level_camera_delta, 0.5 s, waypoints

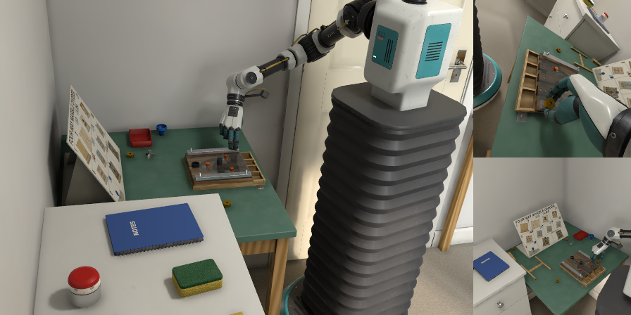R 47 914 1730, 0 100 1, -16 1 -99, 22, tips 14 28 125, 24 65 126, 6 65 127, -10 42 59, -22 40 54. Base. Camera 978, 3 49 87, 100 -6 0

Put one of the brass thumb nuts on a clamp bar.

R500500500500581500498t500501500i499499500m500498499r501499501l500500500 B500500500
